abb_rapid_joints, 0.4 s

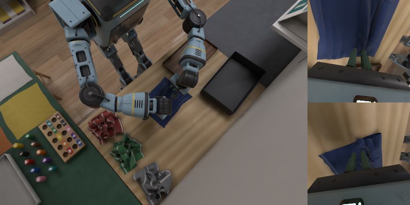R joints 101 34 -88 78 -88 96 -47, 514 -222 47, -31 -2 -95, -95 -3 31, 14. L joints 100 -4 -85 54 91 -95 -30, 499 -46 50, -32 -2 -95, -95 -3 32, 14. Torso joints 426. Base. Camera 721 -421 1004, -23 23 -94, 70 71 0
T_ROB_R: MoveAbsJ [100.8,33.7,-88.1,78.3,-88.1,96.0,-47.2], vmax, fine, tool0;
T_ROB_R: g_MoveTo 14.2;
T_ROB_L: MoveAbsJ [99.7,-3.5,-85.4,54.3,91.3,-94.8,-30.2], vmax, fine, tool0;
T_ROB_L: g_MoveTo 14.1;
Set_torso [426.5];
Set_base [0.0,0.0,0.0];

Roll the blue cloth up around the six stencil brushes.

T_ROB_R: MoveAbsJ [102.8,33.8,-87.1,79.0,-89.6,95.1,-46.6], vmax, fine, tool0;
T_ROB_L: MoveAbsJ [101.7,-2.9,-85.0,55.6,89.6,-94.2,-29.6], vmax, fine, tool0;
